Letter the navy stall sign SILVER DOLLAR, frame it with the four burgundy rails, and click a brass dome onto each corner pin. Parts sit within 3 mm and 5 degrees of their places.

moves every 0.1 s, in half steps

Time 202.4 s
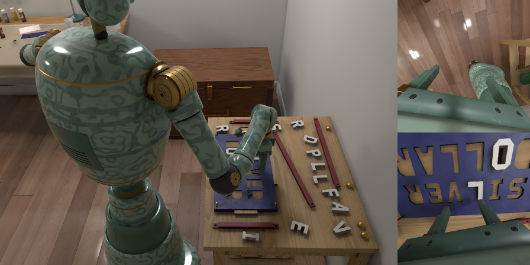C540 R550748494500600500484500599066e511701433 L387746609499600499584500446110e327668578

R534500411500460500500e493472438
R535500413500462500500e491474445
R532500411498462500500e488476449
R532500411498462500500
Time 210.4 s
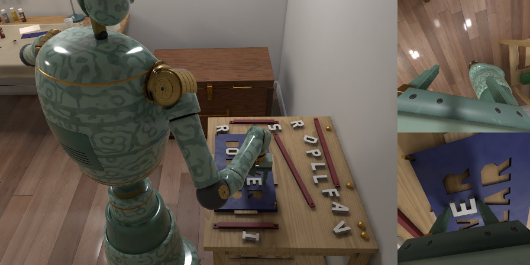C540 R542756478500600500400500504062e502696417 L387746609499600499584500446110e327668578

R513452493498494498489e521484490
R541458482496482498500e531478491
R566478470494470497500e540476497
R581490465492466497500e540478499
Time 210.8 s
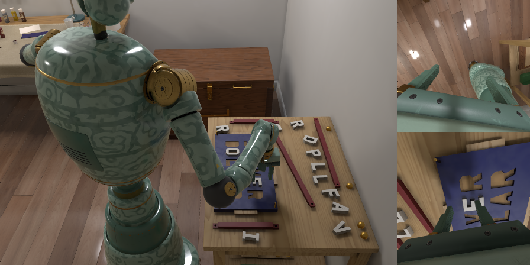C540 R548749475502600498400502495051e508692415 L387746609499600499584500446110e327668578

R585496463492464495500
R583498465492462495500
R583498465492462495500
R585498463492462495500
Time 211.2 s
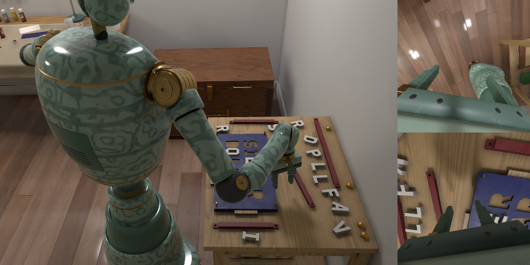C540 R568748466507599492407503464051e517688416 L387746609499600499584500446110e326668578

R585498463491464493500e529488514
R585498465489464493500e527488516
R585498465491462493500e532486517
R585498465492462495500
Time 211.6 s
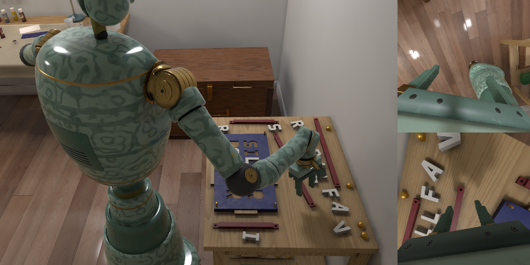C540 R586748458513598488420503440051e523684419 L387746609499600499584500446110e327668578

R585500465492464495500
R579502467491466493500
R572506470491468493500
R554516477494476495500
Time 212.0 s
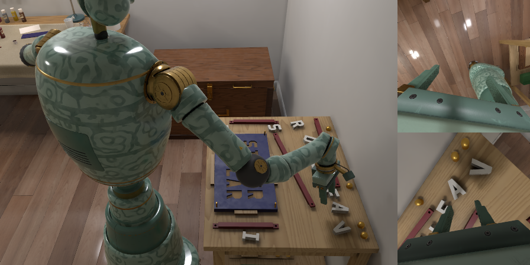C540 R601748451519597486436501423051e531681424 L387746609499600499584500446110e327668578

R533524487496484496500
R514522495
R502516500
hold
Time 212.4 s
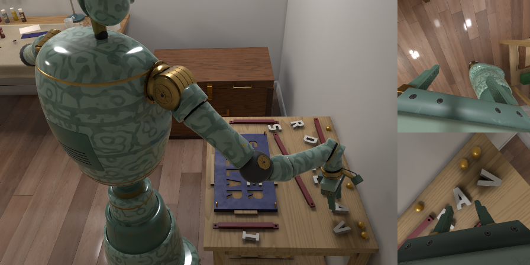C540 R608753448522597485444500417051e532681427 L387746609499600499584500446110e327668578

R500504502
hold
R500500500
hold
hold
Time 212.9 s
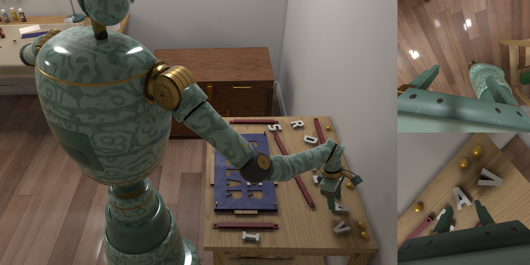C540 R608753449522596485444500417051e532682427 L387746609499600499584500446110e327668578

hold
R498510498
R498520498
R498524500502500500500
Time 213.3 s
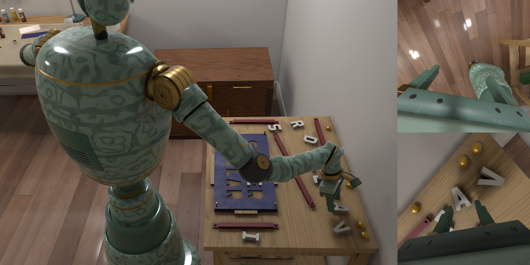C540 R608756448522597485444500417051e532682428 L387746609499600499584500446110e327668578

R500520500
hold
R500502498
hold
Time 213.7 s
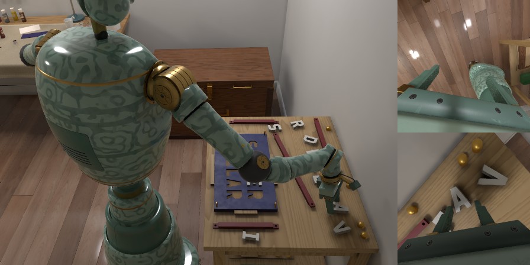C540 R607758448522597486444501417051e532683429 L387746609499600499584500446110e327668578

R500500500500500500460
R500500500500500500460
R500500500500500500462
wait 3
R496476500
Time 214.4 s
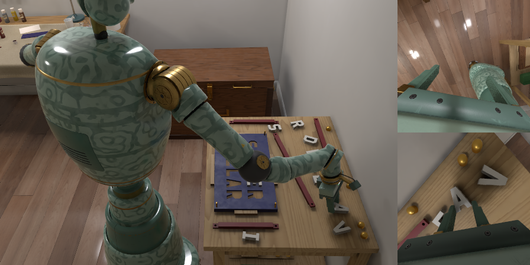C540 R608758448522597486444501417038e532683429 L387746609499600499584500446110e327668578

R488452503
R461446511500496502500e482488455
R430456522500492502500
R406474528500490502500
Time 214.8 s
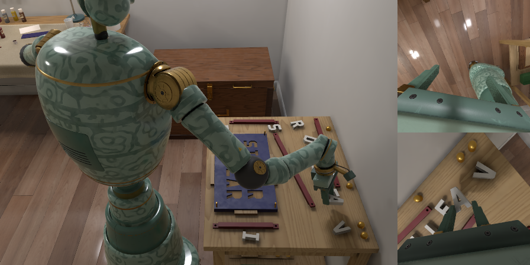C540 R600748451522597487446501416038e528681420 L387746609499600499584500446110e327668578

R398490529500490502500
R396498531500490502500e453510464
R396500531500490502500e453512472
R394500533500490502500e458510474
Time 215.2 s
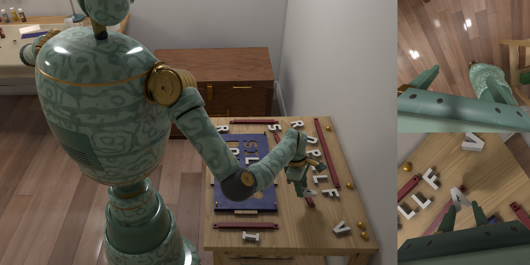C540 R578746458523597488453501412038e518682411 L387746609499600499584500446110e327668578

R392500533500490500500e462508477
R394500533500490500500e462510483
R396500531500488502500e463512489
R394500531500488502500
